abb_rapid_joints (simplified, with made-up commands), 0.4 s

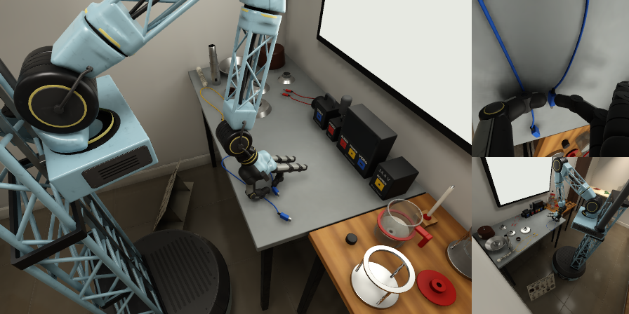R joints 9 58 -10 141 -5 -42 -6, 484 -166 819, 37 -18 -91, 93 -2 38, 12, tips 0 -19 158, 30 122 160, 0 17 159, -30 124 157. Torso joints 646. Base. Camera 119 -599 1562, 33 61 -72, 84 -54 -6
MoveAbsJ [9.5,57.6,-9.9,140.9,-5.0,-41.8,-5.8], v10, fine, tool0;
g_MoveTo 12.1;
Set_thumb [0.0,-18.7,158.2];
Set_index [30.3,121.6,159.7];
Set_middle [0.0,16.7,159.0];
Set_ring [-30.3,124.4,157.2];
Set_torso [646.1];
Set_base [0.0,0.0,0.0];

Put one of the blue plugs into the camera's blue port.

MoveAbsJ [9.5,57.2,-10.0,141.1,-5.1,-41.5,-5.8], v10, fine, tool0;
Set_thumb [0.0,-18.8,158.3];
Set_index [30.3,126.6,155.7];
Set_middle [0.0,16.2,159.9];
Set_ring [-30.3,124.5,157.1];
